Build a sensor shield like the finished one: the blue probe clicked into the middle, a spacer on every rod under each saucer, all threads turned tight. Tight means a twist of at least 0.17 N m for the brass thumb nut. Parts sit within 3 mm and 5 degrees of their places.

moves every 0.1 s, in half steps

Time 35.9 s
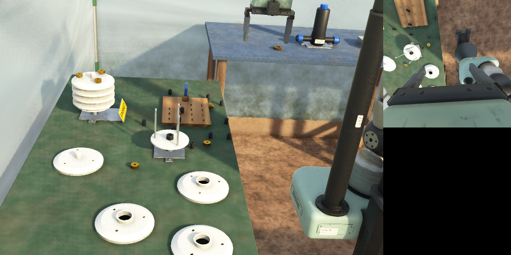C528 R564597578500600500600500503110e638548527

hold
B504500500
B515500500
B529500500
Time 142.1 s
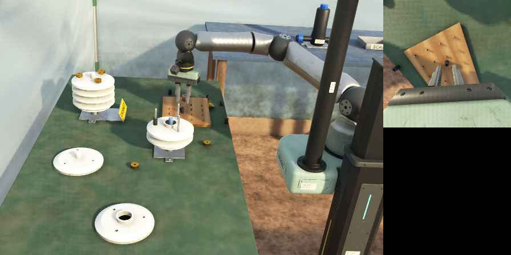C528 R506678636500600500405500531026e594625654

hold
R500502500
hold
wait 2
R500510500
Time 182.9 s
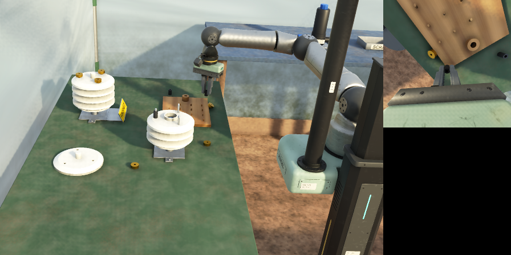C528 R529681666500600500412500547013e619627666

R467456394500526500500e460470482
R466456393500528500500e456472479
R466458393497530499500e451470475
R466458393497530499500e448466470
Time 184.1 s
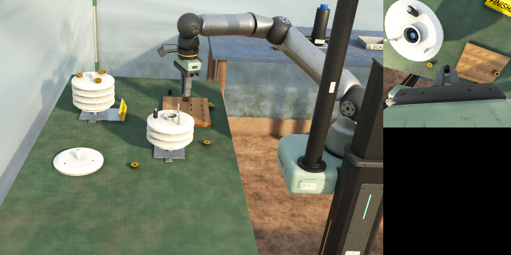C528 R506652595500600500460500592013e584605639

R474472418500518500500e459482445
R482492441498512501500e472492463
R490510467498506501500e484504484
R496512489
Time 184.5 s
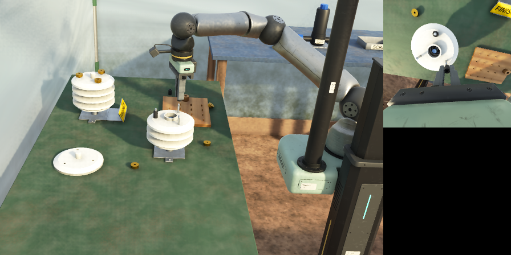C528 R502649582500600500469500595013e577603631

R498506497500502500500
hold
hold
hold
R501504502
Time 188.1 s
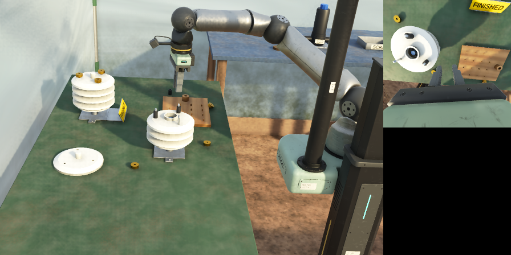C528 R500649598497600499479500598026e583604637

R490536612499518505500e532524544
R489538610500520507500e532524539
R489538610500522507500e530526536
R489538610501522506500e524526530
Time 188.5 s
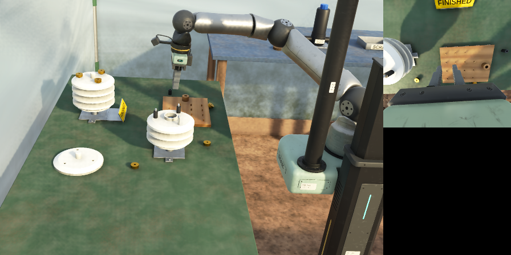C528 R498658626491600499496501600026e590610646

R489540610502522508500e520526527
R490538607502522508500e518526524
R491538609501520509500e516530523
R488538608501520509500e510528517
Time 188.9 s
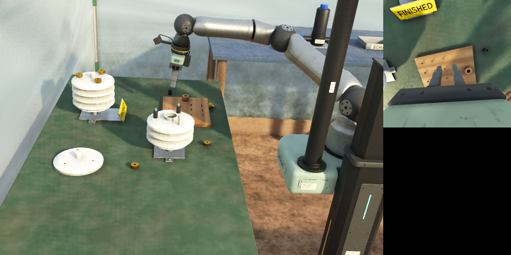C528 R496667650486599501512500599026e594616652

R489540610501520506500e504530511
R488538608503520505500e494532506
R490538607503518505500e489530502
R490536596501516506500e490530499
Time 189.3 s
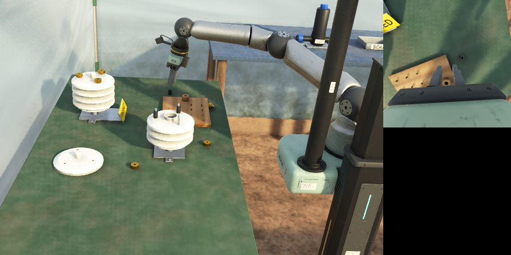C528 R494675674482598504526500597026e593623653

R493532580503512505500e485528497
R494530554502508503500
R496526525501504502500
R498516508
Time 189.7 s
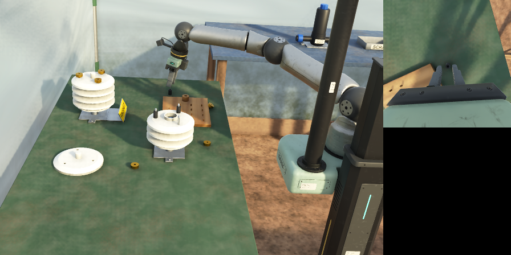C528 R493681684480598506531500595026e590628652

R499506503
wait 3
R500500500
hold
hold
R500512500
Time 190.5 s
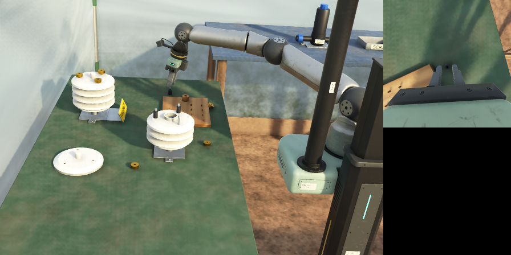C528 R493682684480598506531500595026e590628652

R498524501
R499532503
R500532500
R500528500
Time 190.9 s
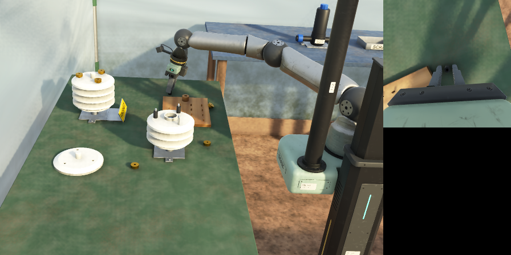C528 R492689684480598506531500595026e590631653

R500520500
hold
R500502500
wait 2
R500500500500500500474
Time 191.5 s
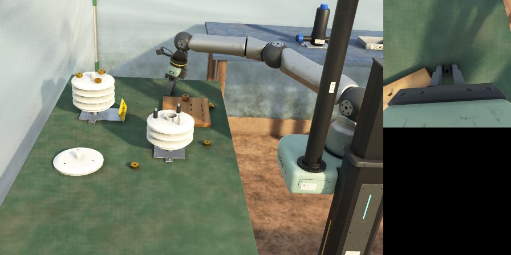C528 R492691684480598506531500595026e590632653

hold
hold
hold
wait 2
R501480490
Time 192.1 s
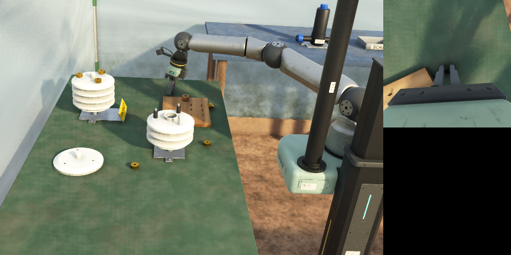C528 R492691684480598506531500595013e590632653

R502460476e509480504
R504454447e518474508
R507460420500502500500e522468510
R509458400e525460507
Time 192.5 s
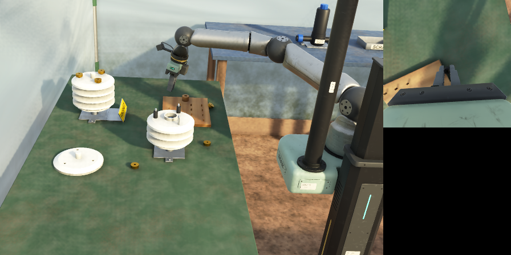C528 R493682673480598507532500595013e594626655

R508458389e516458500
R509460387499502498500e508460493
R509460384e503460489
R510460386498502501500e499460487
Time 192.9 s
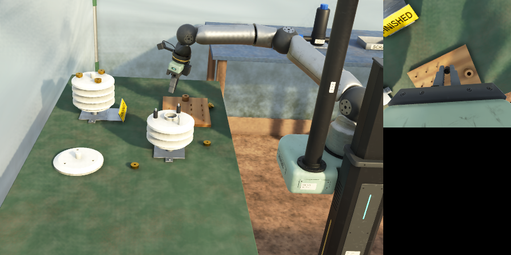C528 R495673648480598508533499594013e597617654

R509460387498502501500e492462482
R509460387499502498500e484468477
R509460387499502498500e481464472
R509460387e479464468
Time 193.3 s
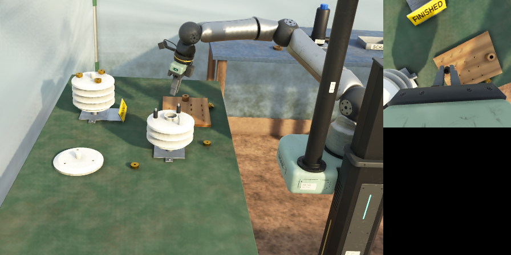C528 R497664623480598508535500594013e594609649

R510460386500502500500e476466466
R508460385e473466460
R509458387499502498500e470466455
R509458387497502499500e468468452
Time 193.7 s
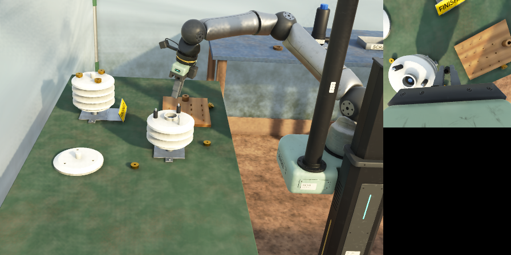C528 R499656601480598508536499593013e588601640

R509460387498502501500e468470449
R510462386500502500500e465472444
R510466388e465476439
R507484399e466484446
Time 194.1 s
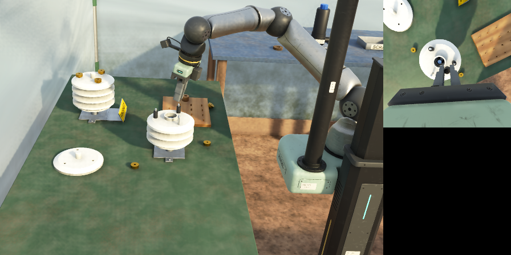C528 R501646573481598508537500593013e581595628

R507506415e470494455
R503524450e480506477
R501532481e488512495
R501524497498502501500e495510503
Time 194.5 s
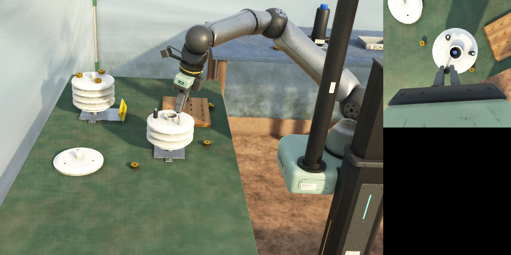C528 R502650561481598508538500593013e576595622

R500508500
R501500502500500500500
hold
hold
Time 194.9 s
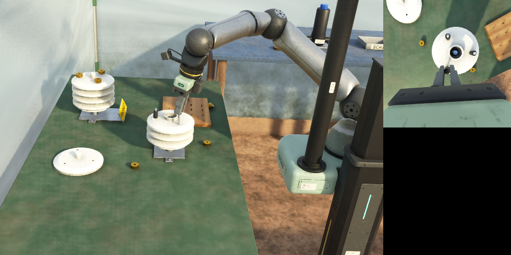C528 R502651561481598508538500592013e576596622

R498504501
R498508501
R500510500
R500512500
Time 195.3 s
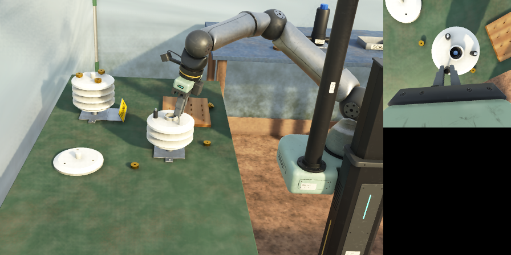C528 R502653561481598508538500592013e576596622

R500512500
R500512500
R500510500
R500510500
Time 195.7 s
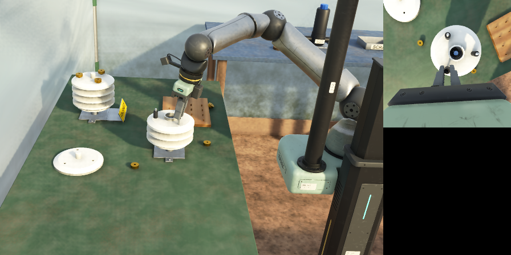C528 R502655561481598508538500592013e575597622

R500512500
R500512500
R500512500
R500512500
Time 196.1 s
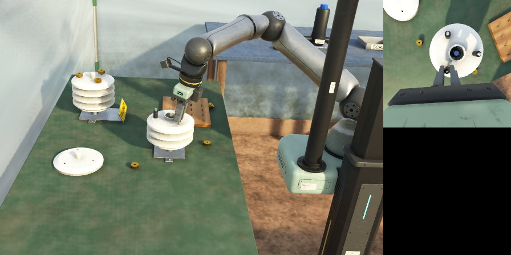C528 R502658561481598508538500592013e575598623

R500510500
R500510500
R500510500e495510503
R500508500
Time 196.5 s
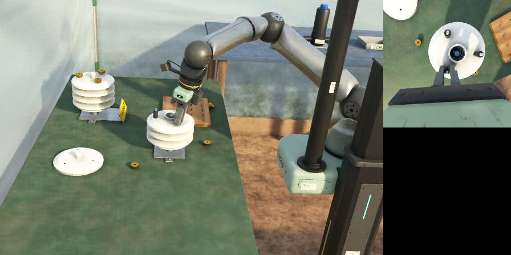C528 R502660561481598508538500593013e575599623

hold
hold
R500502500500500500513
hold
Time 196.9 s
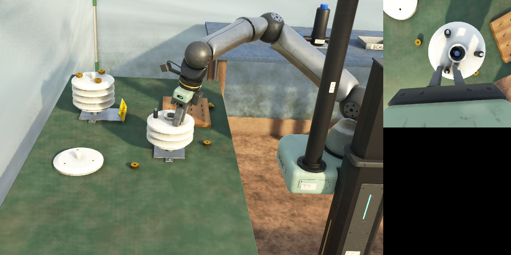C528 R502661561481598508538500593026e574599623

hold
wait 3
R500478500500500500504
R495456499
R476444495502496503500
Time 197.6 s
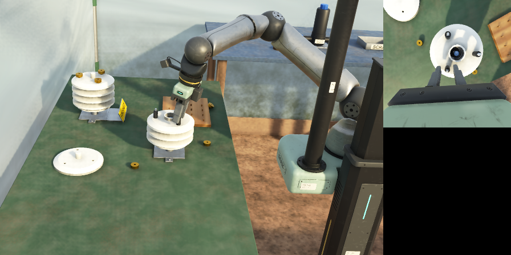C528 R502656561481598508538500592030e575597622

R451448491505492509500e486492471
R423476487506490515500e470512464
R399508482507486519500e460526458
R390530480507482524500e458534459
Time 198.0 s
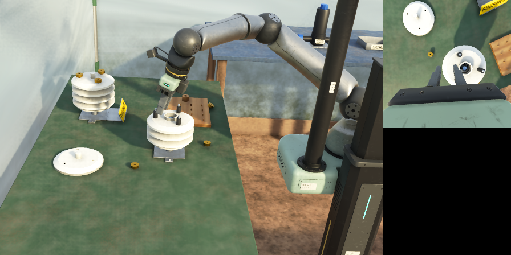C528 R489650559472596509532500595030e569599614

R391540479506482527500e460540463
R392544481507482528500e462544466
R391544479505480529500e466546469
R391542479504480528500e467552466
